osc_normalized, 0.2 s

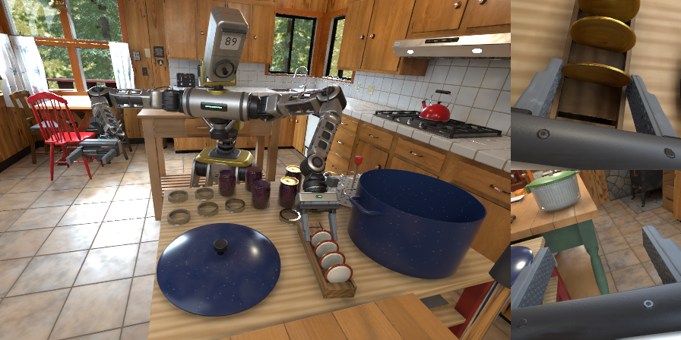R 535 -258 179, 96 29 -4, 29 -96 0, 88. L 575 452 51, 68 18 -71, 26 -97 0, 64. Base. Camera 1146 347 482, -90 -13 -41, -17 98 5

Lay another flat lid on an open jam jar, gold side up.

[0.000, 0.000, 0.000, 0.000, 0.000, 0.000, -0.60, 0.000, 0.000, 0.062, 0.000, 0.000, 0.000, -0.06, 0.000, 0.000, 0.000]
